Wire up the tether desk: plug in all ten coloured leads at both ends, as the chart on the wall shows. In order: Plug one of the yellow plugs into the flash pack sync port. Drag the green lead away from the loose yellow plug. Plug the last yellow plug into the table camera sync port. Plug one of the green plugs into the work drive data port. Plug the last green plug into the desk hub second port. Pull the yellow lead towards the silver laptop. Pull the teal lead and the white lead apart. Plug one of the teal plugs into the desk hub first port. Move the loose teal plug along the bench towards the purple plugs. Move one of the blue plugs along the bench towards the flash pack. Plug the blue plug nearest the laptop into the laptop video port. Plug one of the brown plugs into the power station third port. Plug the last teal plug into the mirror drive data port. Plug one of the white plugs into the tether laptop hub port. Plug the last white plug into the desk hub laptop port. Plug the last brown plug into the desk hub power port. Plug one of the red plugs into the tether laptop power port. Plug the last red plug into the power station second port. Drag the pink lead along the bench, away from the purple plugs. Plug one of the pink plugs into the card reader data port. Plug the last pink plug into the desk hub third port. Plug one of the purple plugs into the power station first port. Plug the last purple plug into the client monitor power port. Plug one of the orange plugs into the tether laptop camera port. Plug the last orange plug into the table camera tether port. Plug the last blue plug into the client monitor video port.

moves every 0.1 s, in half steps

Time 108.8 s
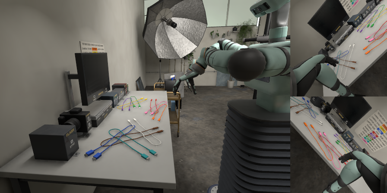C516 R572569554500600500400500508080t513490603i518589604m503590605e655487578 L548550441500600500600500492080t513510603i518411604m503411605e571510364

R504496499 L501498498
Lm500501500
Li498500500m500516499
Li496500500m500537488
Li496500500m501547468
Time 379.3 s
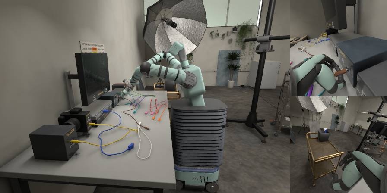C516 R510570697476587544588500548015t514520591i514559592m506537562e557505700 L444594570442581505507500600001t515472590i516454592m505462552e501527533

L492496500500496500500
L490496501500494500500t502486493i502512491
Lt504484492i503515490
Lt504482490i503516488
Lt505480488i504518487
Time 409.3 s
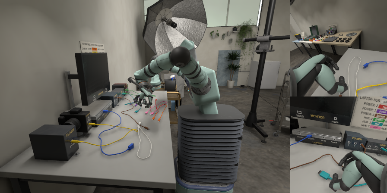C516 R484594528476582448409500542015t514520590i514559592m505537562e524517602 L495571446467587462424500565012t514478590i514443592m505463562e540505434

R502504499
hold
hold
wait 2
R500506492500502500500
R495516483500504500500
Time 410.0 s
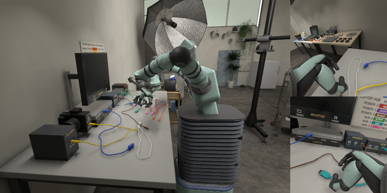C516 R484595527476582448409500542015t514520590i514559592m505537563e523519601 L495570446467587462424500565012t514478590i514443592m505463562e540505434

R491524475500504500500
R490530472
R491526473498502501500
R495520481
R500518492
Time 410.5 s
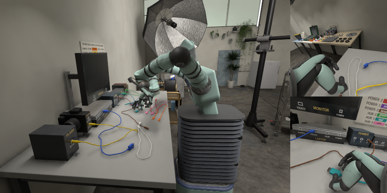C516 R481603520475582449411500545015t514520590i514559592m505537563e520526592 L495571446467587462424500565012t514478590i514443592m505463562e540505434

R502518499
R501512502
R501506502
hold
hold
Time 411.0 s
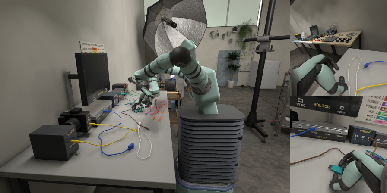C516 R481606520474582448410500545015t514520590i515559591m505537563e520528592 L495570446467587462424500565012t514478590i514443592m505463562e540505434

R502500501t500504500i500495500
hold
hold
Rt500503501i500496501
Ri501496501
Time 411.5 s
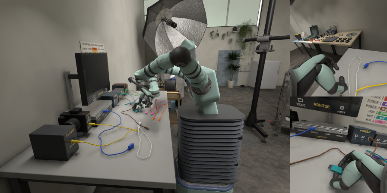C516 R481606520474582448410500545008t515524590i515553592m505537562e520529592 L495570446467587462424500565012t514478590i514443592m505463562e540505434

Rt500502500i501495500
Ri500499500
Rt500507497i501492496m500500499
Rt501516492i503485490m500500497
Rt502522487i504479485
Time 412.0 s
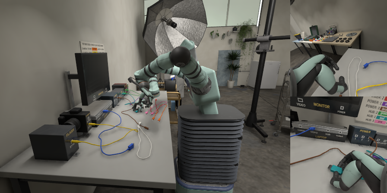C516 R481606520474582448410500545006t515525590i515551591m505537561e520529592 L495570446467587462424500565012t514478590i514443592m505463562e540505434

Ri505480485m500500497
Rt502524486i505478485m500500497
Ri505478484
Rm500500497
hold
R502492501
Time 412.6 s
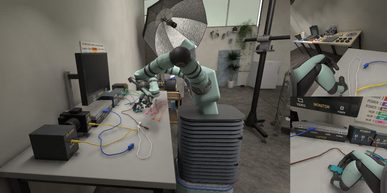C516 R481606520474582448410500545005t515526591i515551592m505537556e520528592 L495570446467587462424500565012t514478590i514443592m505463562e540505434

R502480501t502523485m500500498
R503454503500504500500t502522486i505479485m500500498
R503422505500510500500t501518489i504482488m500500498
R504410522500516500500t500514492i503486491m500500498
R501424551500520500500t500513493i503486492m500501498
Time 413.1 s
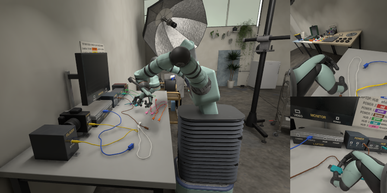C516 R481592522471582450414500551005t515526591i515551592m505537553e523518594 L495570446467587462424500565012t514478590i514443592m505463562e540505434

R500450579499522498500t501516491i504484490
R499478596501524498500t501518489i504482488m500501500
R496494600502524499500t502520488i505480486
R498498600500524500500t502522486i505479484
R498498602499526498500t502523485i505478483
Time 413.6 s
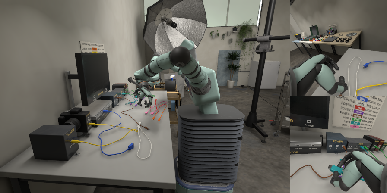C516 R480585547461582457427501568006t515526591i515551592m505538552e528510610 L495570446467587462424500565012t514478590i514443592m505463562e540505434

R499500604501526498500
R498500602502526499500
R498500602500524500500
R498500602499524498500e525498555
R498500602501524498500
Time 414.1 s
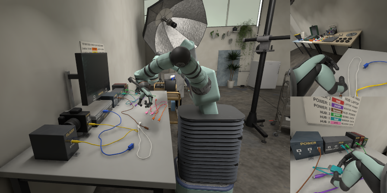C516 R479586575453582467445502583006t515526591i515551592m505538552e535509627 L495570446467587462424500565012t514478590i514443592m505463562e540505434

R498500602502526499500
R498500600500526500500
R498498600500524500500
R498498600500524500500t502521486i505479484
R498500600502524499500t501518489i503482487
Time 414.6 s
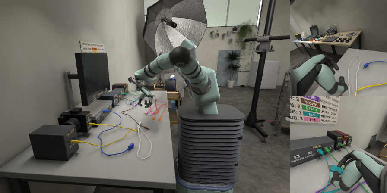C516 R478586604447582478466503594006t515526591i515551592m505538552e544510642 L495570446467587462424500565012t514478590i514443592m505463562e540505434

R497500598502524499500t501517490i503482488
R499498598500524500500t501513493i503486492m500500499
R497498598500526500500e529508531
R497498598500526500500t500511494i502488493e525508524
R497498598500524500500t500513493i503486491m500500501e523510523
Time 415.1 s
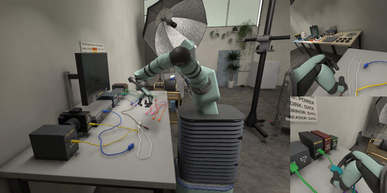C516 R477587632444583491488503599006t515525591i515551592m505538552e554513652 L495570447467587462424500565012t514478590i514443592m505463562e540505434

R491500596500524500500t501516491i504484489
R480504594500524500500t501518490i504482488
R461512577502524499500t501520488i504480486
R435520551502522499500t502522486i505479484
R428522526500518500500t502523485i505478482
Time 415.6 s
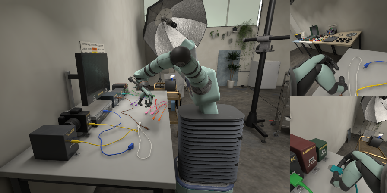C516 R468590655444583503511504599006t515526591i515550592m505538553e551518653 L495570447467587462424500565012t514478590i514443592m505463562e540505434

R444518509500510500500
R465510501501504502500
R481502499
R491498498
R497498497t502522486i505479484
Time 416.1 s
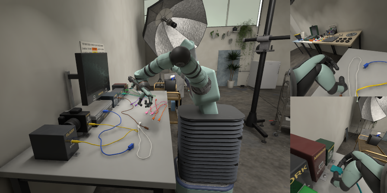C516 R458593657445583506516504599006t515526591i515551592m505538553e543522648 L495570447467587462424500565012t514478590i514443592m505463562e541505434

R499498498t501518490i503482488m500500499
Rt501513493i503486491m500500498
Rt500511494i502488493m500500499
hold
Rm500500501
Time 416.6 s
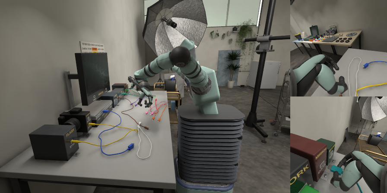C516 R458594657444583506516504599006t515525591i515550592m505538551e542522648 L495570447467587462424500565012t514478590i514443592m505463562e540505434

hold
R502498499
hold
hold
hold
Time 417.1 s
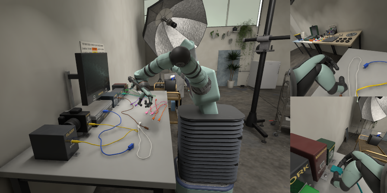C516 R458594657444583506516504599006t515525591i515550592m505538552e542523648 L495570447467587462424500565012t514478590i514443592m505463562e540505434

hold
R494496500502500501500
R486496502504500501500
R485496500506500500500
R485496500506500500500
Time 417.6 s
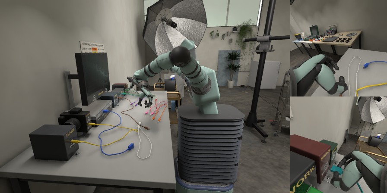C516 R454594657444583509516501599006t515525590i515550592m505538552e540523646 L495570447467587462424500565012t514478590i514443592m505463562e540505434

R490498501
R494498500
R496496501
R494496502501502502500
R492496500499506502500
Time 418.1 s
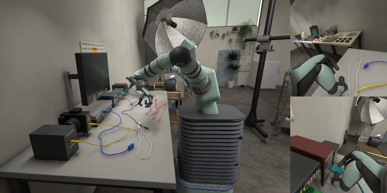C516 R452594657444582510517500598006t514526590i515551592m505538552e538525644 L495570447467587462424500565012t514478590i514443592m505463562e540505434

R491496498496506501500i503487492
R493496498498504501500t502514493i503485490
Rt504516491i504483488
Rt504519490i504481486
Rt505521488i505479484
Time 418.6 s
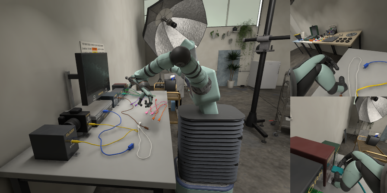C516 R451594657444582510520501598006t513526590i515551592m505538552e537525643 L495570447467587462424500565012t514478590i514443592m505463562e540505434

Rt505523486i505478482
hold
R496496501498502501500
R494496500498504501500
R492496500498504501500
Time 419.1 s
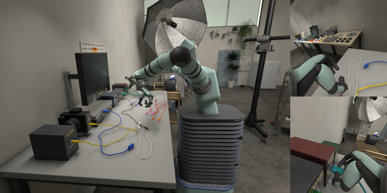C516 R451593657444582511522502598006t512526590i515551592m505538552e536526643 L496570447467587462424500565012t514478590i514443592m505463562e540505434

R489496499498506501500
R487498499
R487498499498502499500
R488496501
R488498501500502500500
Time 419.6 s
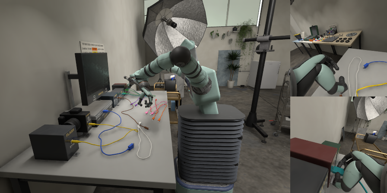C516 R449593657445583511525504597005t510526590i515551592m505538552e535527641 L495570447467587462424500565012t514478590i514443592m505463562e540505434

hold
Rt509522486
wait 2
R496498499t505512494i502487492
R498498501t499500500i500499500
R498496501t499499500i498501500
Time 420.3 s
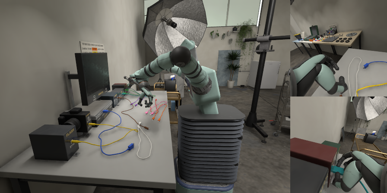C516 R449593657445582511526504597005t510527590i519551592m505538552e534527641 L495570447467587462424500565012t514478590i514443592m505463562e540505434

R502496499t500498500i497502500
Rt500497500i499502500
R508494500t500496500i499503500
R518484497t501495500i498506499m500499504
R529472494t503497500i499505499m500499505
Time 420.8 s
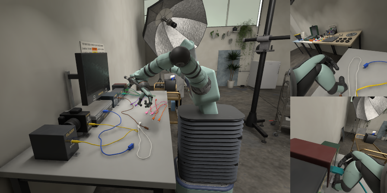C516 R450592657445582511526504597012t510522590i515556592m505538553e536525642 L495570447467587462424500565012t514478590i514443592m505463562e540505434

R550456486500502500500i500503500m500500505
R567448472500506500500t503500501m500500505
R569460448501516502500m500500505
R565478427502522501500i500499500m500499504
R558492414502524501500
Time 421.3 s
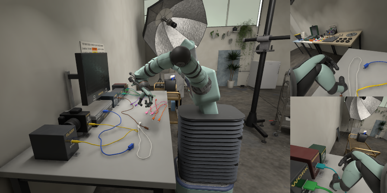C516 R467583646444581518535504594014t514520591i515558592m505537561e543514643 L496570447467587462424500565012t514478590i514443592m505463562e540505434

R555498411502526501500
R555500411502526501500
R557500410502526501500
R557500410502526499500
R554500409502526499500
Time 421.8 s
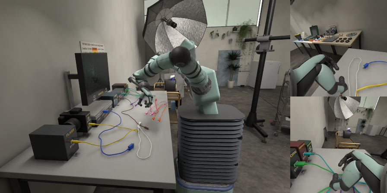C516 R481583621448579533556503583014t514520591i514558592m505536562e535509629 L495570447467587462424500565012t514478590i514443592m505463562e540505434

R554502409502526501500
R555502411502526501500
R553500411502526499500
R553500411502528499500
R555502411502528501500
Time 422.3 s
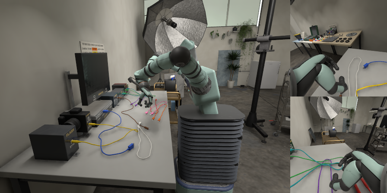C516 R496583597457577547575501566014t514520591i514558592m505536562e528510610 L495570446467587462424500565012t514478590i514443592m505463562e540505434

R555502411502526501500
R555502411502524499500
R555502413502526499500
R555502413502526501500
R552500416502524499500
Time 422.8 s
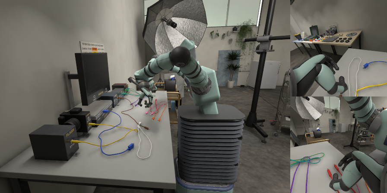C516 R511584572468574559589501547014t514520591i514558592m505536562e524516592 L495570446467587462424500565012t514478590i514443592m505463562e540505434

R542500433500518500500
R529500455500512500500
R517500479
hold
hold
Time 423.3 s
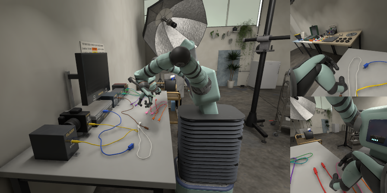C516 R517584561474574562593500538014t514520591i514558592m505536562e524520584 L495570446467587462424500565012t514478590i514443592m505463562e540505434

R502498501
hold
B500504500
B501512500
B502521500
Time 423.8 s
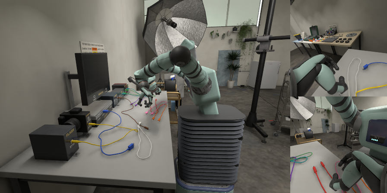C516 R517584559474574562593500538014t514520591i514558592m505536562e523520582 L495570444467586462424500565012t514478590i514443592m505463562e540505431

B503529500
B504536500
B504543501
B504550501
B505556500
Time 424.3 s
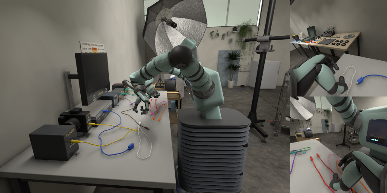C516 R512584535474574562592500538014t514520591i514558592m505536562e519520561 L490570420467587462424500565012t514478590i514443592m505463562e536505410

B506560500
R501498498 B506564501
B506566501
B507568500
B507568501
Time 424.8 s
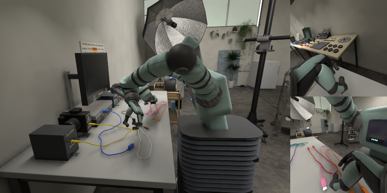C516 R504584498474574562592500538014t514520591i514558592m505536562e511520525 L483570383467587462424500565012t514478590i514443592m505463562e529505375

B506567501
B506566500
B506562500
B505558501
B505554501
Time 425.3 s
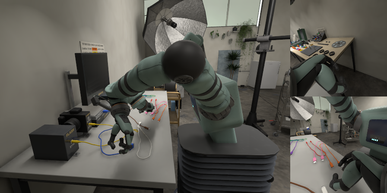C516 R497584463474574562592500538014t514520591i514558592m505536562e504520490 L476571348468587462424500565012t514478590i514443592m505463562e522505340

B505548500
B504541500
B503534501
B502526501
B502518500
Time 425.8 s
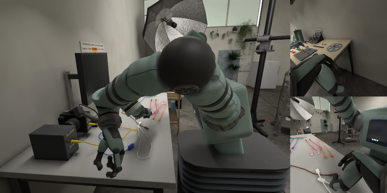C516 R494584444474574562592500539014t514520591i514558592m505536562e500520469 L473571329468587462424500565012t514478590i514443592m505463562e518505318

B501509500
hold
hold
hold
hold
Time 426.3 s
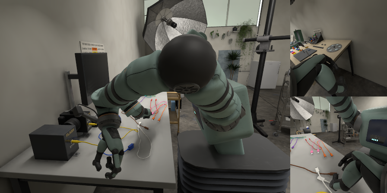C516 R493584443474574562592500539014t514520591i514558592m505536562e500520467 L473570328468587462424500565012t514478590i514443592m505463562e518505316

hold
R499516511
R495534526
R494538531
R492534525500502500500
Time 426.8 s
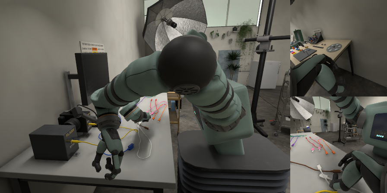C516 R492592448474574562592500538014t514520591i514558592m505536562e498524469 L472570328468587462424500565012t514478590i514443592m505463562e518505316

R496522516
R500510508
R502502506
hold
R503498503
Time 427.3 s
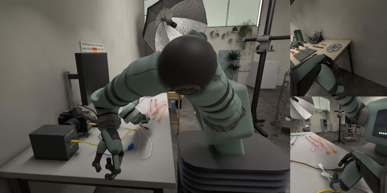C516 R491594449475574562593500538014t514520591i514558592m505536562e497527471 L473570328468587462424500565012t514478590i514443592m505463562e518505316

hold
R502498501
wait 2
R500498506498508501500
R497498513498516501500
R495498520500524500500
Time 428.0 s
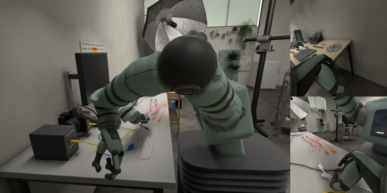C516 R491594451480574564596500530014t514520591i514558592m505536562e496528473 L472570328468587462424500565012t514478590i514443592m505463562e518505316

R492498523500530500500
R492498523500534500500
R492498525500534500500
R492496525500534500500
R494498522500532500500
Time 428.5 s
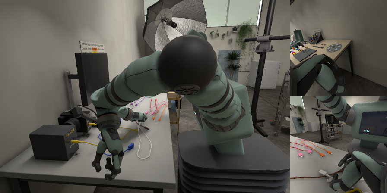C516 R488594457502574567600500497014t514520591i514558592m505536562e495531482 L472570328468587462424500565012t514478590i514443592m505463562e518505316

R495498520498526501500
R496498516499518502500
R498498509501510502500
hold
R503498503500502500500
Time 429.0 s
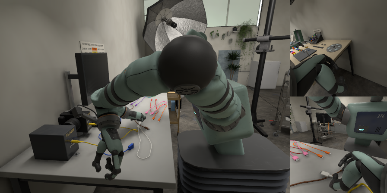C516 R487595460510574566599500485014t514520591i514558592m505536562e495533487 L472570328468587462424500565012t514478590i514443592m505463562e518505316

hold
hold
hold
hold
R505512519500502500500
R507528535
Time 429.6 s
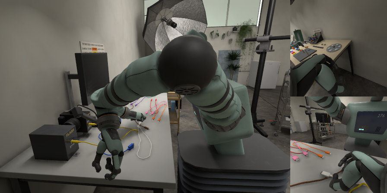C516 R488596462510574566599500484014t514520591i514558592m505536562e495534489 L472571328468587462424500565012t514478590i514443592m505463562e518505316

R509532541
R508530537
R506526523
R504522507
R502512501
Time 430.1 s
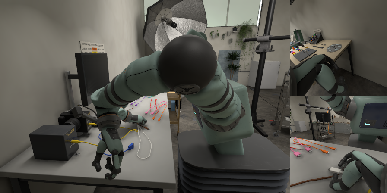C516 R489605469511574566599500484014t514520591i514558592m505536562e495539495 L472570328468587462424500565012t514478590i514443592m505463562e518505316

R502506501
R502502501
hold
hold
Rm500501501
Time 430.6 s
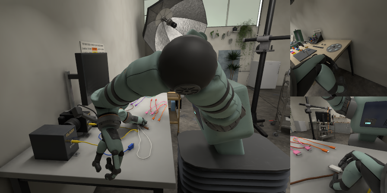C516 R489606469511575566599500484014t514520591i514558592m505536562e495540495 L472570328468587462424500565012t514478590i514443592m505463562e518505316

hold
hold
Rm500500502
hold
Rt501503500i500497500m500500501
